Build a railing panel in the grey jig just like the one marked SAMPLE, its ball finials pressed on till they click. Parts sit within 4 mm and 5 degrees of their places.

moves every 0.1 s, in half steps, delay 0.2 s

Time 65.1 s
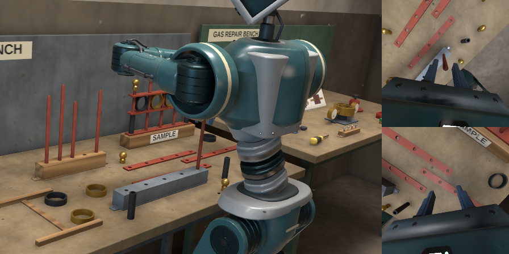C517 R533640738474597499495500600052e613570705 L524615667506598521598499478034e462561609

L444462498500480500500
L413472495500472500500
R500500500 L395482493500468500500
L390490493498466501500
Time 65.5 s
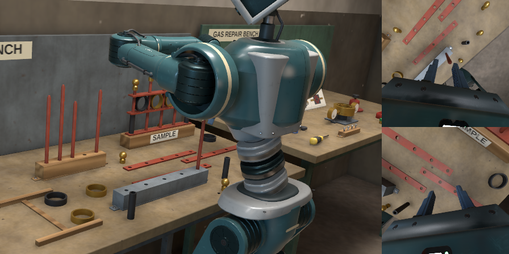C517 R533640738474597499495500600052e613570705 L516606667503598522599499489034e457557604

L388496494498466501500
L388500494500468500500
L387504492500468500500
L387506492500468500500
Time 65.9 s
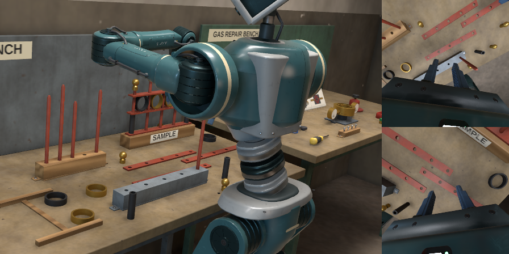C517 R533640738474597499495500600052e613570705 L495604666499598521599499511034e449556596

L389506491500468500500
L390506493500468500500
L388506494501470502500
L387506492501470502500
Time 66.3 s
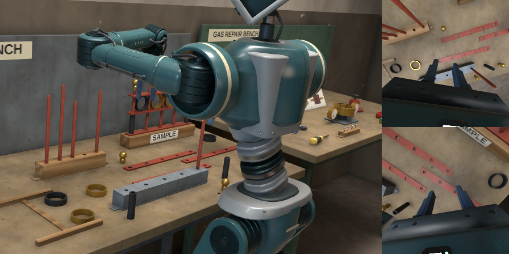C517 R533640738474597499495500600052e613570705 L468605665494598520593498537034e441557584

L389504491500470500500
L390504493500470500500
L390502493498470501500
L392502492499472503500
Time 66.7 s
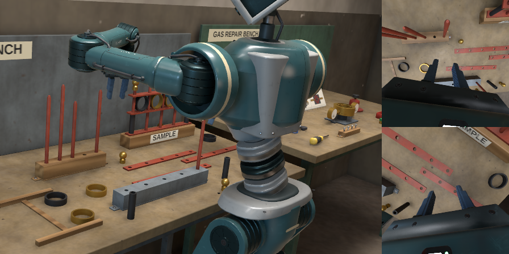C517 R533640738474597499495500600052e613570705 L444606663490598519582498557034e439558579

L405500492501476502500
L424500494501482502500
L454498497500490500500
L480498501
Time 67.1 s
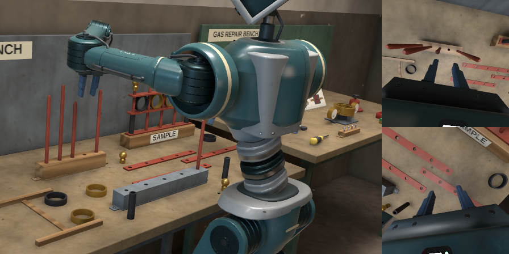C517 R533640738474597499495500600052e613570705 L422606662486598516569498572034e439558580

hold
hold
L500500500
hold
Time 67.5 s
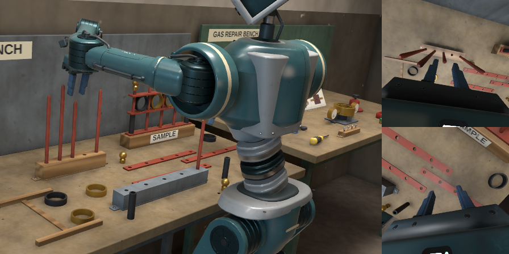C517 R533640738474597499495500600052e613570705 L418606662486598515568498574034e439558580

hold
L500526500501498502500
L499550498
L499556498
L500540500
L503522501
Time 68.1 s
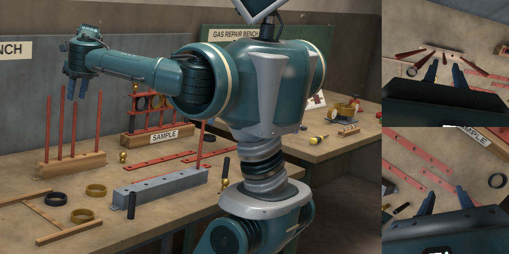C517 R533640738474597499495500600052e613570705 L418613662485598516567499574034e439562580

hold
hold
hold
L500500500500500500466
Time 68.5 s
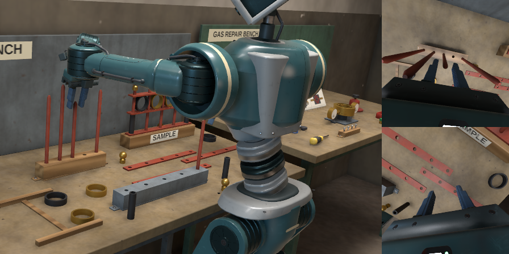C517 R533640738474597499495500600052e613570705 L418617662485598516567499574034e439564580

hold
hold
hold
hold
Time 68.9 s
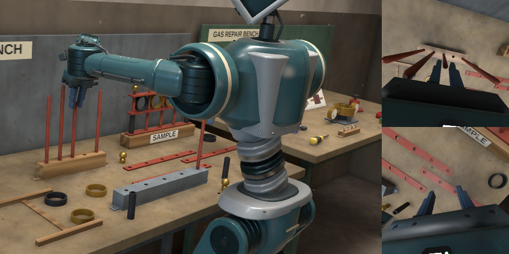C517 R533640738474597499495500600052e613570705 L418617662485598516567499574012e439564580

hold
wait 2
L500470500
L500440500
L502422499502498499500
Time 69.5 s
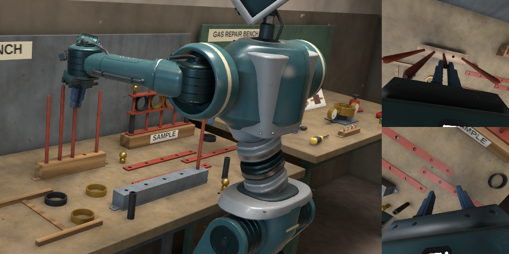C517 R533640738474597499495500600052e613570705 L418615662485598515567499574011e439563580

L507426497500492500500
L521438488501480502500e498462492
L542454477500468500500e496466482
L562470455500460500500
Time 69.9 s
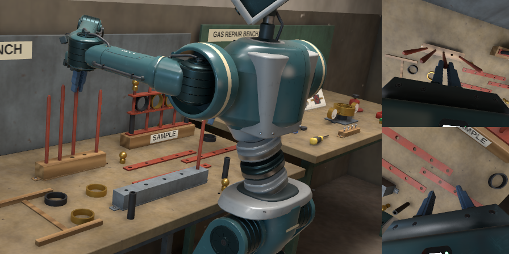C517 R533640738474597499495500600052e613570705 L420600661484598515561498579011e439555579

L576484437500458500500
L579494424500462500500
L576500417499468498500
L572504414499470498500
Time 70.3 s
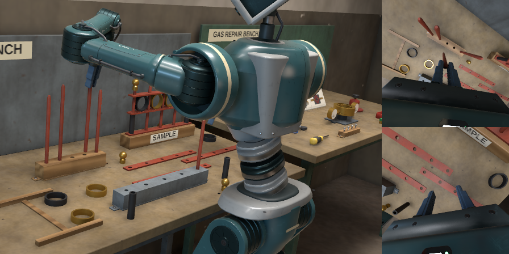C517 R533640738474597499495500600052e613570705 L435596648480598510536498593011e436551570

L572506414499470498500
L574508414499466498500
L574508414499462498500
L575510415499458498500
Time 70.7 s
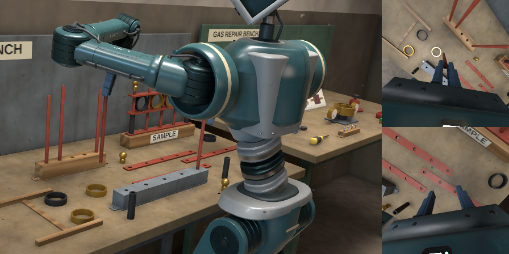C517 R533640738474597499495500600052e613570705 L450597630479598505514498599011e433552558

L576510419497454499500e499488480
L571512426497452499500e502474486
L562512439499456498500e505470491
L538514464499472498500
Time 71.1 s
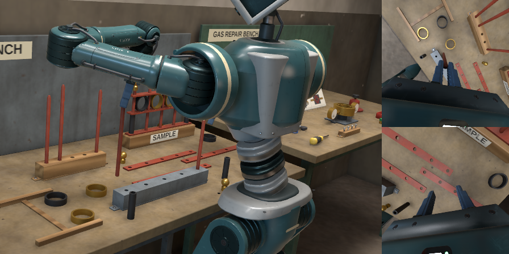C517 R533640738474597499495500600052e613570705 L465600612479598497481499598011e433549553

L514516487
L502514499
hold
hold
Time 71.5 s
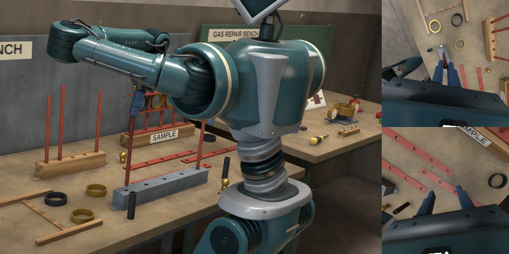C517 R533640738474597499495500600052e613570705 L470603607481598494469499595011e433548553

hold
hold
hold
L500500500
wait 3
L500504500
L500512500
L500514500
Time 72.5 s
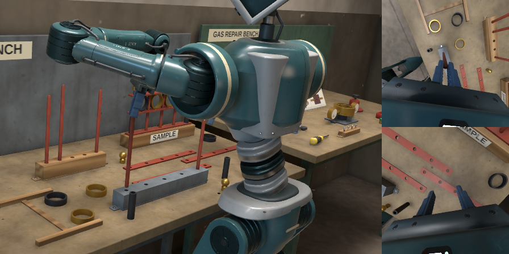C517 R533640738474597499495500600052e613570705 L470603608481598494469499595011e433549553

L501510502
L501510502
L500510500
hold
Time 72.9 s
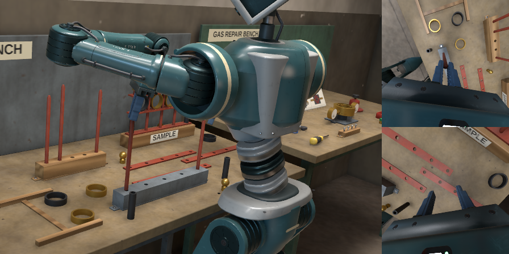C517 R533640738474597499495500600052e613570705 L470606608481598494469499595011e433550553

hold
hold
L502516499
L500532500
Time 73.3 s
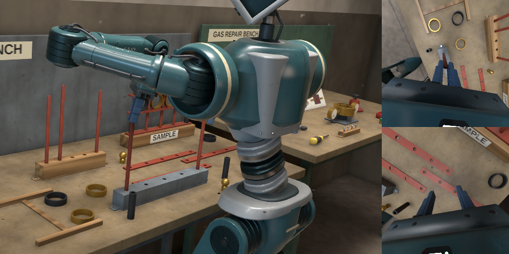C517 R533640738474597499495500600052e613570705 L470607608481598494469500595011e433551553

L500536500
L500530500
L502524499
L502518499
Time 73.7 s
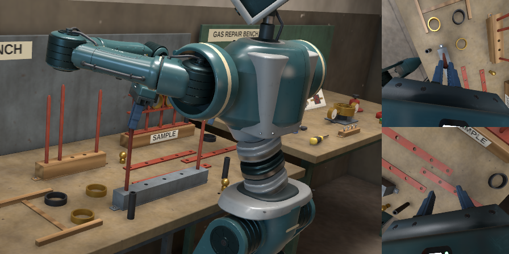C517 R533640738474597499495500600052e613570705 L470614608481598494469500595011e432555554

L500510500
hold
hold
hold
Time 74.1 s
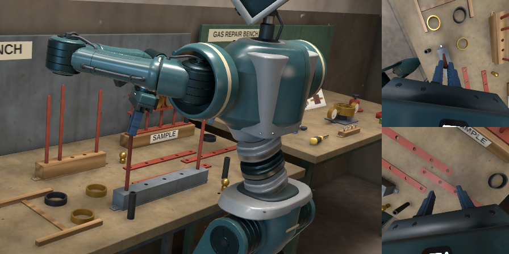C517 R533640738474597499495500600052e613570705 L470617608481598494469499595011e432556554

L500500500501500502523
hold
L502500499500500500500
hold
L500500500
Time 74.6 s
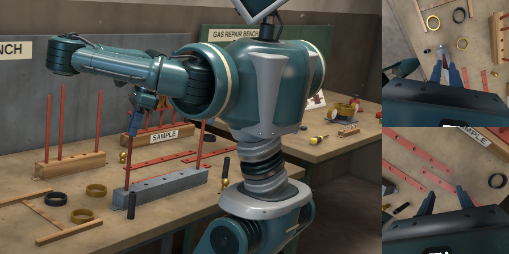C517 R533640738474597499495500600052e613570705 L470617608480598495469499595027e432556554

hold
hold
hold
hold
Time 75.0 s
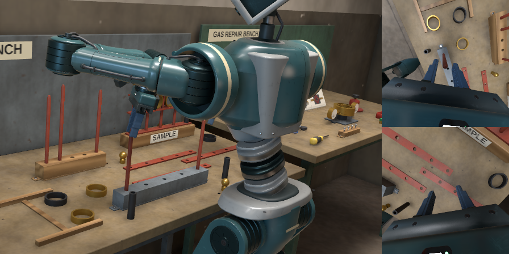C517 R533640738474597499495500600052e613570705 L470617608480598495469499595034e432556554

hold
R480512485501492497500 L500470500
R458524472504482494500 L498444501
R441532460505472491500 L489442501
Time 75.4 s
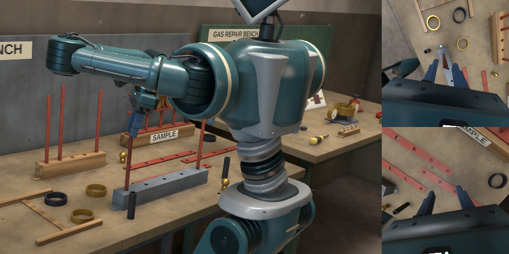C517 R532640737475597499493500600052e611570705 L470615608480598495469499595034e432555554

R434536454506466490500e429512514 L477460498
R429540450507460488500 L449484496
R428538452507458488500 L421506493
R427540450506456486500 L405530488e502514439
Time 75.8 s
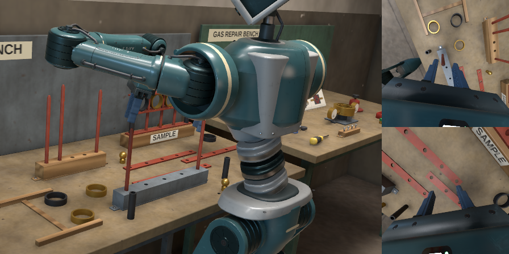C517 R518648728483598497469497595052e597574708 L465606607480598495469499595034e432552549

R428540452506456486500 L405550481
R428538452507456488500 L412562473
R431536453507460488500 L421572465
R442530461506468490500 L435576453
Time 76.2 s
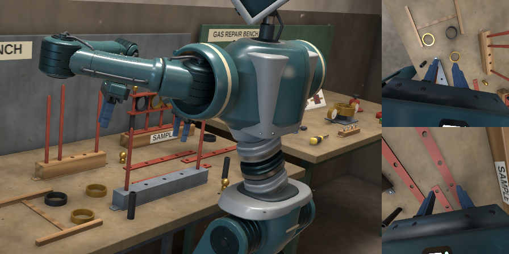C517 R502657717494600498440498580052e576578707 L445615604481598495469499595034e433557536

R457524470504478494500 L447578441
R474514483501488497500 L465574426
R488506494502494499500 L478566417
R497502499 L492546418
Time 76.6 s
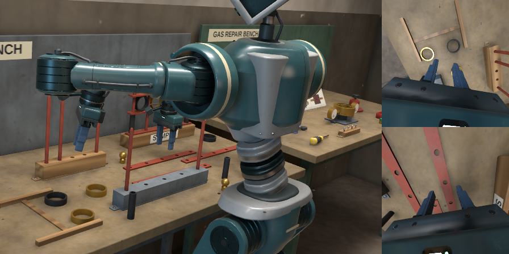C517 R492662711500600500426500568052e563582703 L432632592480598495469499595034e436563522

L498526426
L501510455
hold
hold
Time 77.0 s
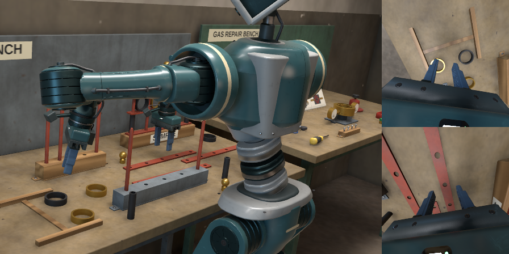C517 R492662711500600501426499567052e562582703 L431638577480598495469498595034e442565508

R500500500 L498500501
hold
hold
R500518500
R502538499
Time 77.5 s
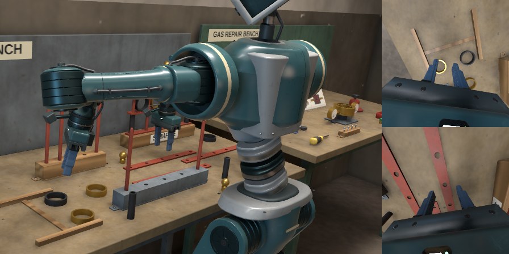C517 R492662711500600501426500567052e562582703 L431638577480598495469498595034e442565508

R502548499497500499500
R500544500
R500536500
R500526500
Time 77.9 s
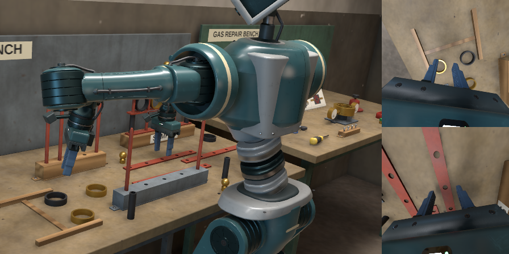C517 R492670711500600500426501567052e560586701 L431638577480598495469499595034e442565508

R499514498
R500504500
hold
hold
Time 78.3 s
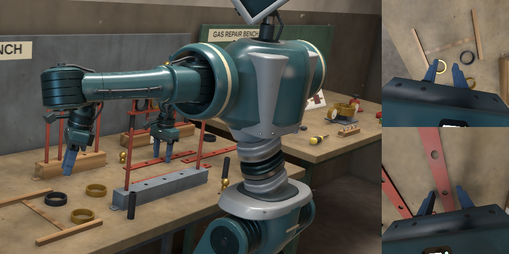C517 R492675711500600500426501567052e559588700 L431638577480598495469499595034e442565508

R500500500500502500460
R500500500500502500460
R500500500500500500460
R500500500500500500461
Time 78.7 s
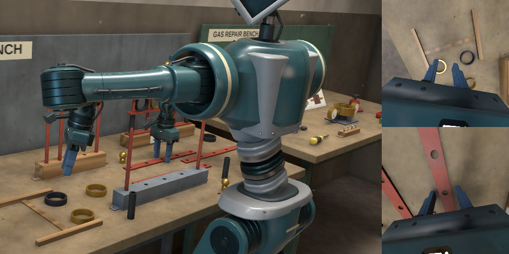C517 R492675711500600500426500568039e560588700 L431638577480598495469499595034e442565508

hold
hold
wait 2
R501472497
R503442492
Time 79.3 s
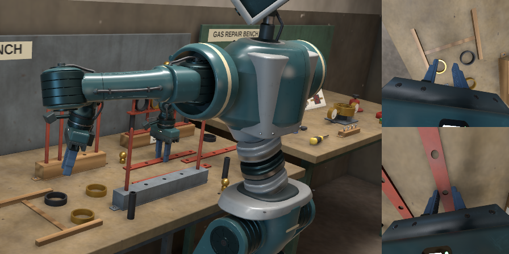C517 R492675711500600500426501567030e560588700 L431638577480598495469499595034e442565508

R506416475
R511406455
R517406439
R520410431
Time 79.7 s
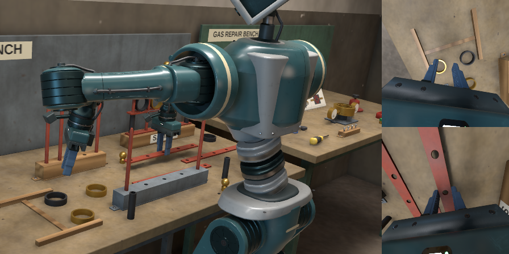C517 R493662707500600500426500568030e565581704 L431638578480598495469499595034e442565508

R522416425
R521420423e513462509
R522422421e505462506
R523422418e500464504
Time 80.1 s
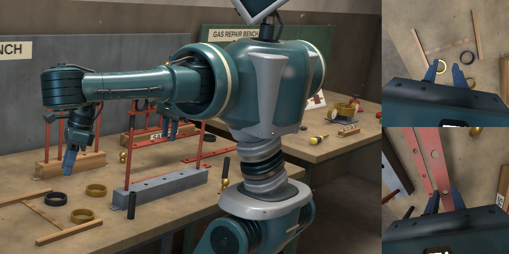C517 R497644692500600500427500568030e570573707 L431638578480598495469499595034e442565508

R524422420
R524422420
R524422420
R523424423
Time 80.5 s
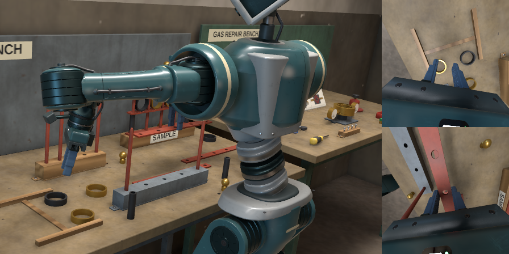C517 R502628675500600500427500568030e569566708 L431638577480598495469499595034e442565508

R519432433
R512444447
R507464468
R502482486
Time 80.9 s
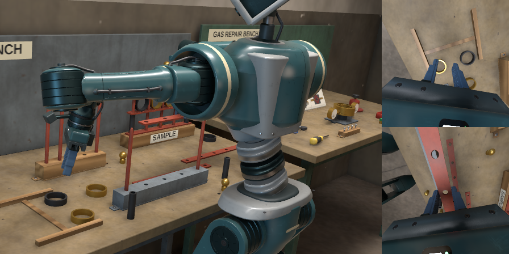C517 R506613660500600500427500568030e565559706 L431638577480598495469499595034e442565508

hold
hold
hold
hold
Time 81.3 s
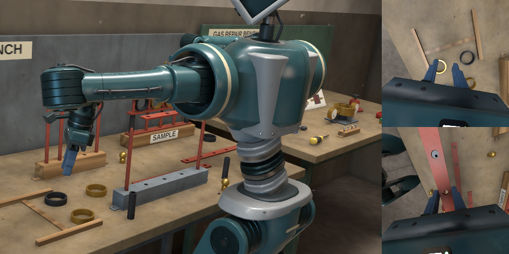C517 R506610657500600499426500568030e564558706 L431638578480598495469499595034e442565508

hold
R490498474
R478498449
R471496434500498500500
R469496435
R471498440
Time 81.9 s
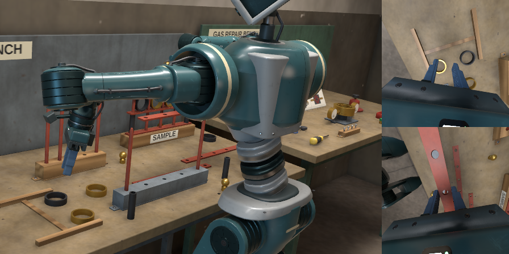C517 R503610650500600499426501568030e555558703 L431638577480598495469499595034e442565508

R475500448
R485508465
R494518483
R500522496
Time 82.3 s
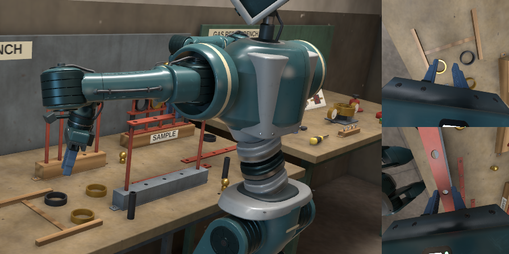C517 R497611638500600499426501567030e544558697 L431638577480598495469499595034e442565508

R500526500
R500542500
R500560500
R502574499e498536496
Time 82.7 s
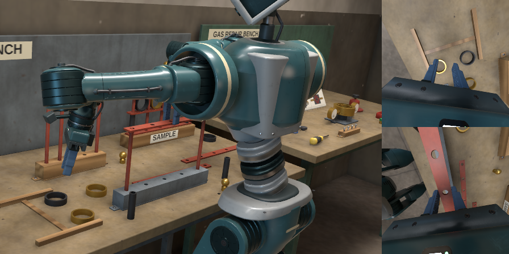C517 R496617637500600499426501567030e543562696 L431638578480598495469499595034e442565508

R502580499e497534495
R500582500
R500584500
R500582500
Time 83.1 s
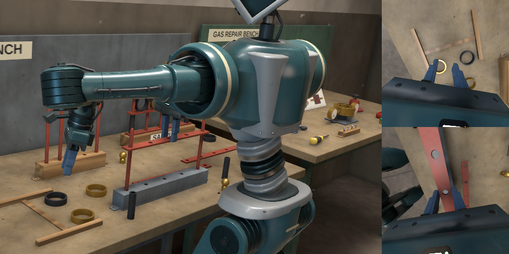C517 R497634637500600499426500567030e543571696 L431638578480598495469498595034e442565508

R502580499
R502574499
R502566499
R500546500
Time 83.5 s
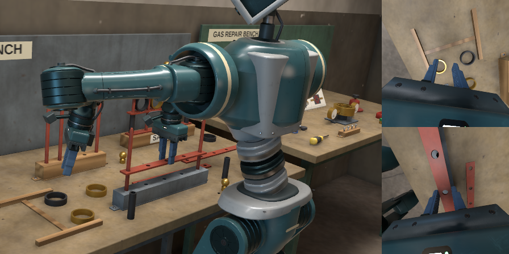C517 R497652637500600499426500567030e543580694 L431638577480598495469499595034e442565508

R500528500
R500512500
hold
R500498500
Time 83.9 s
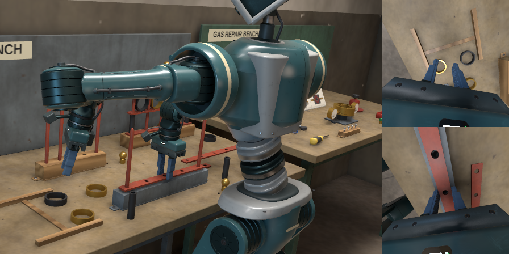C517 R497662637500600499426500567030e543585692 L431638577480598495469499595034e442565508

hold
hold
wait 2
R500500500500500500516
hold
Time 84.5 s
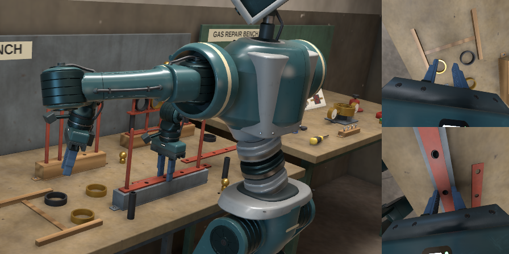C517 R497662637500600499426500567030e543585692 L431638577480598495469499595034e442565508

hold
hold
hold
hold
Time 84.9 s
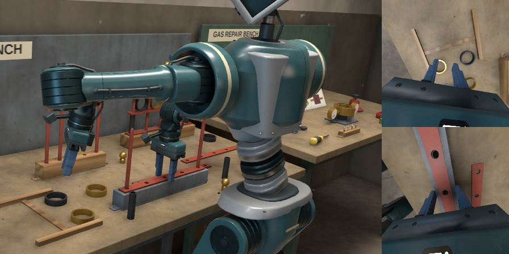C517 R497662637500600499426500567046e543585692 L431638577480598495469499595034e442565508

R501478502498498501500
R499456507495496503500
R492448526485488505500
R488452548473480508500
R488458572466472512500
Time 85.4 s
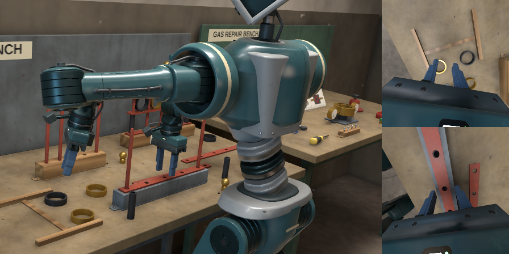C517 R496654639498600494423502564046e547581696 L431638577480598495469498595034e442565508

R491466588462470514500
R500474598461472512500
R510482599466472512500
R523490598469474510500
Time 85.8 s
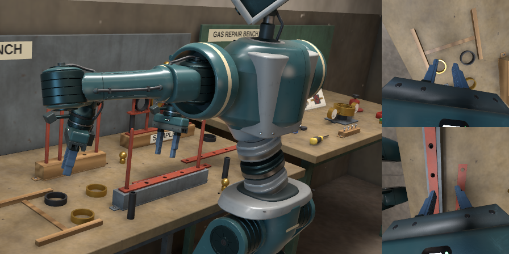C517 R495647654493595471413508548046e562578704 L431638577480598495469498595034e442565508

R532496595473478508500
R548502590476480509500
R560508584477482509500
R573512574481484507500
